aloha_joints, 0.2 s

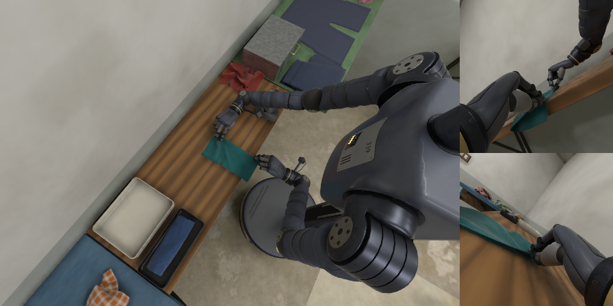R joints 28 12 -29 44 115 -72 -112, 519 -23 23, 6 72 -69, 6 69 72, 0, tips 13 42 125, 25 46 124, 6 51 127, -10 43 56, -22 42 51. L joints 3 6 -88 70 -94 -96 115, 324 -26 17, 88 9 -47, -46 -5 -88, 0, tips 14 -42 125, 25 -49 125, 5 -50 127, -10 -43 56, -22 -42 51. Torso joints 796. Base. Camera 308 346 876, 14 -35 -92, -85 -51 7
[0.049, 0.099, -1.541, 1.224, -1.639, -1.682, 2.004, 0.00, 0.014, -0.042, 0.125, 0.025, -0.049, 0.125, 0.005, -0.050, 0.127, -0.010, -0.043, 0.056, -0.022, -0.042, 0.051, 0.497, 0.207, -0.509, 0.773, 2.007, -1.256, -1.949, 0.00, 0.013, 0.042, 0.125, 0.025, 0.046, 0.124, 0.006, 0.051, 0.127, -0.010, 0.043, 0.056, -0.022, 0.042, 0.051, 0.796, 0.000, 0.000, 0.000]

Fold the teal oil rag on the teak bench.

[0.050, 0.103, -1.540, 1.234, -1.639, -1.679, 1.997, 0.00, 0.016, -0.055, 0.120, 0.022, -0.044, 0.123, 0.005, -0.043, 0.122, -0.010, -0.043, 0.059, -0.021, -0.040, 0.053, 0.494, 0.208, -0.510, 0.786, 2.005, -1.250, -1.940, 0.00, 0.016, 0.054, 0.120, 0.022, 0.044, 0.123, 0.006, 0.044, 0.123, -0.010, 0.041, 0.059, -0.021, 0.040, 0.053, 0.796, 0.000, 0.000, 0.000]
